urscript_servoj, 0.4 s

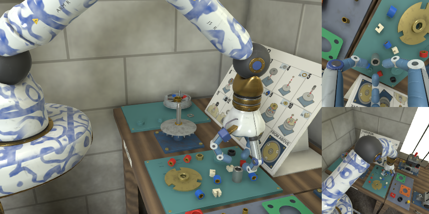R joints 26 47 9 87 -9 46 -107, 557 -181 859, 1 0 -100, -5 100 0, 36, tips 0 -26 133, 22 13 132, -22 13 132. Torso joints 544. Base. Camera 205 -702 1265, 26 88 -40, 96 -29 0
servoj([0.4577, 0.8210, 0.1557, 1.5247, -0.1503, 0.8018, -1.8661])
rq_move(191)
set_thumb([0.000, -0.026, 0.133])
set_index([0.022, 0.013, 0.132])
set_middle([-0.022, 0.013, 0.132])
set_torso([0.544])
set_base([0.000, 0.000, 0.0000])

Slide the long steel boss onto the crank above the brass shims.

servoj([0.4502, 0.8802, 0.1457, 1.5180, -0.1637, 0.7550, -1.8567])
rq_move(192)
set_index([0.022, 0.012, 0.132])
set_base([0.000, 0.000, 0.0002])
